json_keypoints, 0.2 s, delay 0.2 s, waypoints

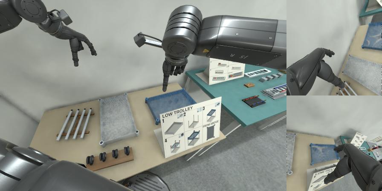R 433 49 467, 0 0 -100, 100 0 0, 96, tips 15 -12 123, 24 105 124, 6 106 125, -10 40 67, -22 39 60. L 423 439 505, 0 0 -100, -100 0 0, 96, tips 15 12 123, 24 -105 124, 6 -106 125, -10 -40 66, -22 -39 60. Base. Head 19 45. Camera 72 30 725, 66 23 -71, 33 -94 0
{"right": {"points": [433.4, 49.6, 586.7, 375.0, 49.1, 467.0, 491.0, 49.3, 466.5], "thumb": [15.0, -12.3, 123.0], "index": [23.7, 105.4, 124.3], "middle": [6.1, 106.3, 125.3], "ring": [-10.2, 40.4, 66.6], "little": [-21.6, 39.2, 59.8]}, "left": {"points": [423.2, 439.1, 625.4, 365.2, 439.1, 505.4, 481.2, 439.1, 505.4], "thumb": [15.1, 12.3, 123.0], "index": [23.9, -105.4, 124.3], "middle": [6.0, -106.2, 125.3], "ring": [-10.0, -39.8, 66.0], "little": [-21.6, -39.2, 60.0]}, "base": [0.0, 0.0, 0.000], "head": [0.334, 0.781]}

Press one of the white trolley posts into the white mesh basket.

{"right": {"points": [433.2, 49.6, 586.8, 381.1, 49.5, 466.9, 484.9, 49.5, 466.7], "thumb": [15.1, -1.9, 124.1], "index": [23.7, 91.6, 125.6], "middle": [6.1, 95.5, 125.3], "ring": [-10.2, 40.5, 66.4], "little": [-20.8, 38.7, 59.4]}, "left": {"points": [410.1, 453.0, 594.9, 358.9, 444.2, 474.9, 461.2, 461.6, 474.9], "thumb": [15.1, 1.9, 124.1], "index": [23.9, -91.6, 125.6], "middle": [6.0, -95.3, 125.3], "ring": [-10.0, -39.9, 65.9], "little": [-21.0, -39.2, 60.8]}, "base": [-0.6, 0.0, 0.000]}
